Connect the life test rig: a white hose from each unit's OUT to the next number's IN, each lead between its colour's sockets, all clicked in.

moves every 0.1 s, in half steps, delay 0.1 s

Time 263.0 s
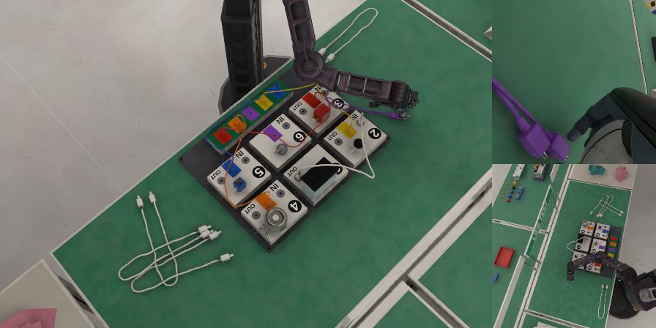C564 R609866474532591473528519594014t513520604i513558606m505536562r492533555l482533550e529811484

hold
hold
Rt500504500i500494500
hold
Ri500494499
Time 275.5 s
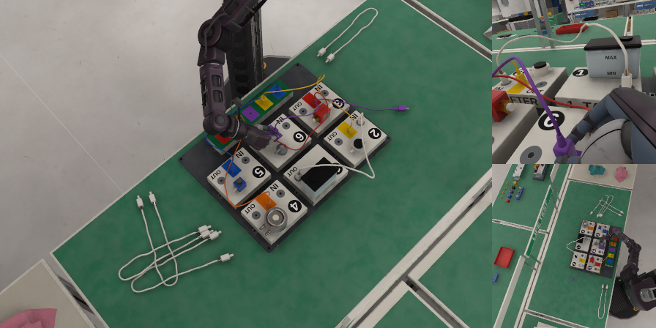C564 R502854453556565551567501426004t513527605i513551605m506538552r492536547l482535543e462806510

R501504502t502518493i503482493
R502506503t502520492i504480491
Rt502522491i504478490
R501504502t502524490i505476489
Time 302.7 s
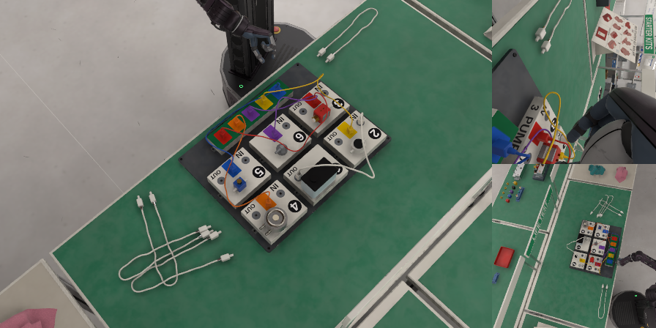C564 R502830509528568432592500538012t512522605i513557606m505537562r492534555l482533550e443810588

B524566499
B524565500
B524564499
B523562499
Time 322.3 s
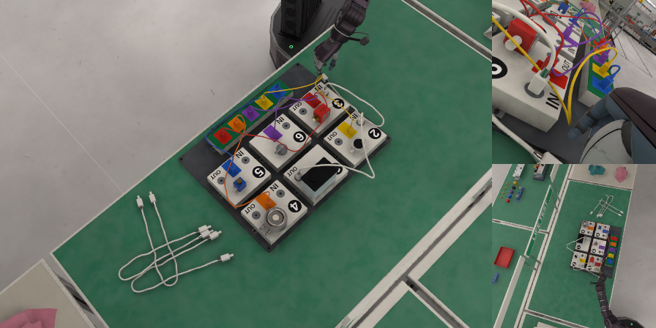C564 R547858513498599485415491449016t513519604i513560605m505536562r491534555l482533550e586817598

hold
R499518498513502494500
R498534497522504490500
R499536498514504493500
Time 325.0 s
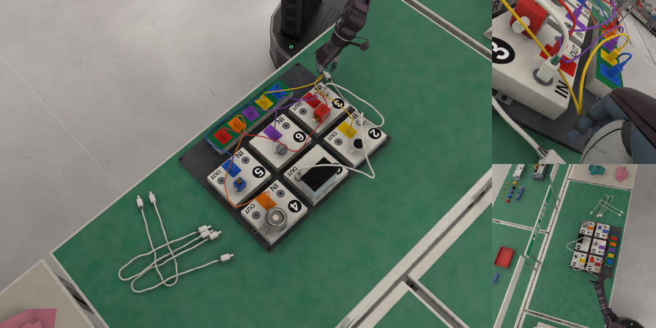C564 R547859513503600495413500450015t513519604i513558606m505536562r491534555l482533550e583812593

hold
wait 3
R499500503
hold
hold
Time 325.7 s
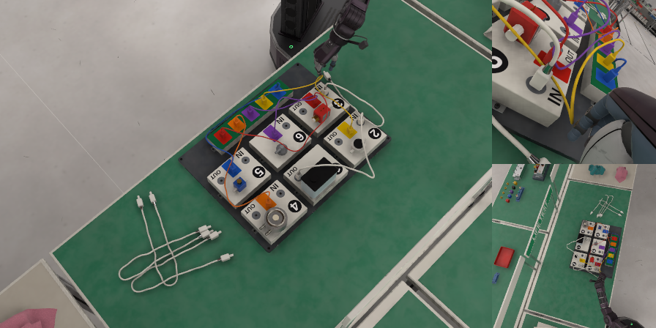C564 R547858512503600496413500450016t513519604i513559606m505536562r491534555l482533550e583812593

R499498503
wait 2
R510516508494510499500
R519534514491518497500
R515538512492514496500
R506530506
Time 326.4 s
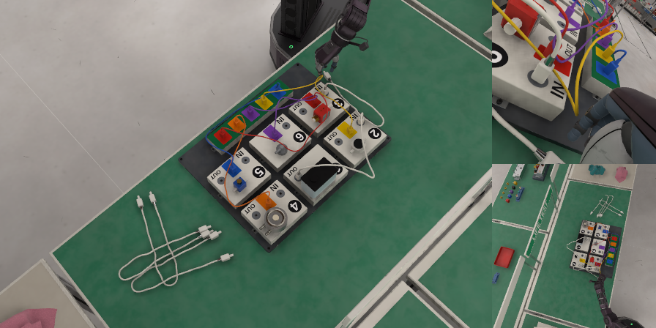C564 R549862514504600492410500456016t513519604i513559606m505536562r491534555l482533550e584814595

R499516503
R498506501
hold
hold
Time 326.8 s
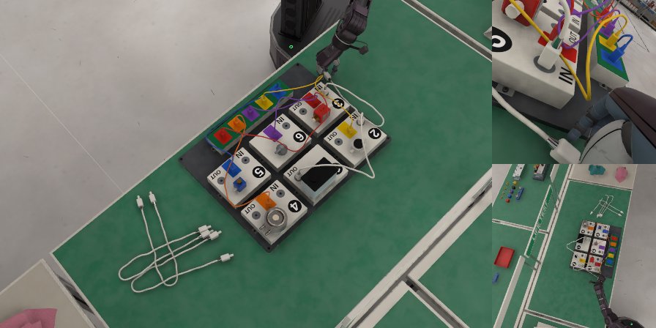C564 R549867514505599490409501458016t513519604i513559606m505536562r491534555l482533550e583815595

hold
Rt500505500i500493500
hold
Rt500505500i501493500
Rt500504500i501493500
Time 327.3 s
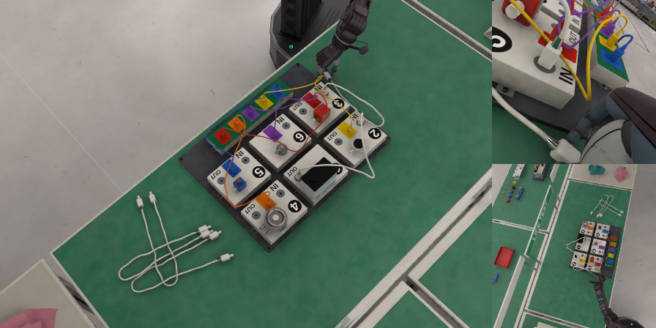C564 R549866514505599491409501458009t513523604i513553606m505536562r491534555l482533550e583815595

Rt500504500i501493500
Rt500502500i500496500
Rt500505499i501494498
Rt501510497i502490496m500500498r500500498l500500498
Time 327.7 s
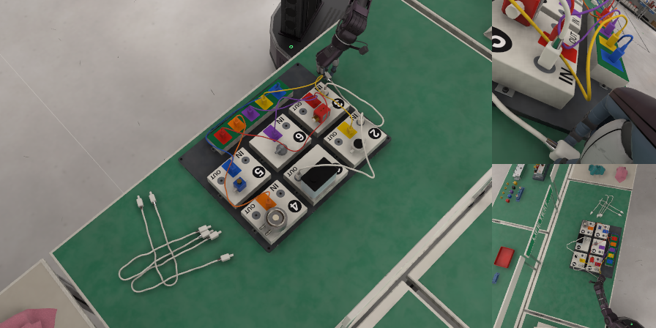C564 R549866514505599491409500458006t513524605i513550607m505536562r491534555l482533550e583815595

Rt501514495i502487494m500500497l501500498
Rr500500497
Rt501514496i502486495m500500497l501501498
Rr500500498
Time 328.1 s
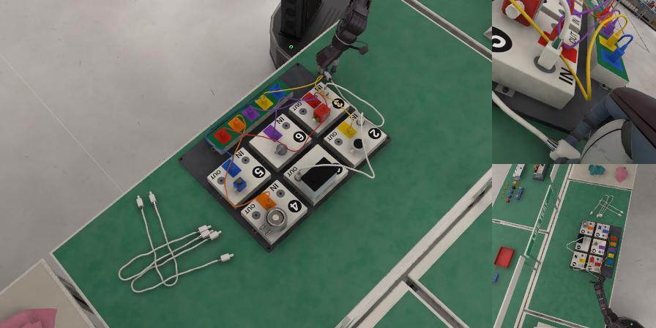C564 R549866514505599491409501458005t513525604i513549605m505537560r491534553l482533548e583815595

Rm500500497r500500498l500500498
hold
Rm500500497r500500498l500500498
R502498503500498500500
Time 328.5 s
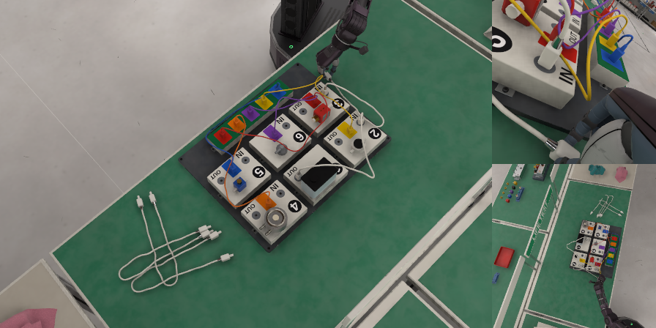C564 R549866514505599491409501458005t513526604i514549606m505537556r491534551l482534546e583815595

R504494502501490502500m500500498r500501498l500501498
R508490502499478503500
R513490501499464503500t502514496m500501498r500501498l500501498
R518492502502452503500e511514517
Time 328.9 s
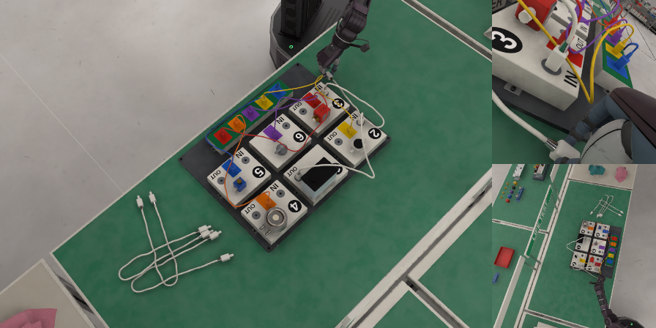C564 R551865514505600492417499444005t513526604i514549606m505537554r492535549l482535544e584817597

R518494502502446503500
R520496501502446503500
R520498501502446503500r500501499
R520500501502444503500
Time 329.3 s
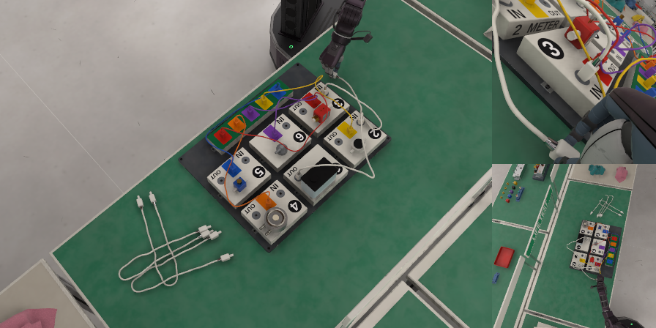C564 R555864514505600495440499420005t513526604i514549606m505538553r492535548l482535543e585820600

R518500502501444504500
R518500502501444504500
R516502502503446505500
R510502501502446503500
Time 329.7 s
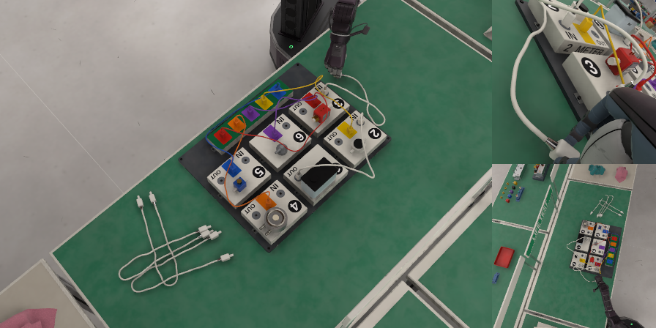C564 R559865514502600499483499402005t513526604i514549606m505538553r492536547l482535543e578824602

R503502501501456502500
R501504502501468502500
R501506502501482502500
R502508503
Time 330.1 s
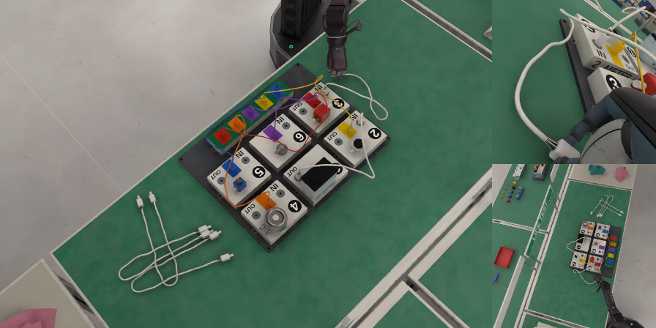C564 R559866514501600500507500400005t513526604i514549606m505538553r492536547l482535543e572824602

R502504503499500513500
R504500502497500528500
R507500503497500536500
R507500503499500537500
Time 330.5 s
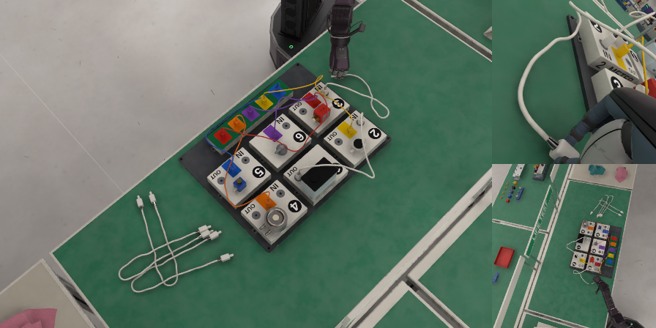C564 R559867514484599499508500400005t513526604i514549606m505538553r492536547l482535543e574825603

R507502503499500537500
R508502502499500537500
R507502503499500537500
R506504501499500537500
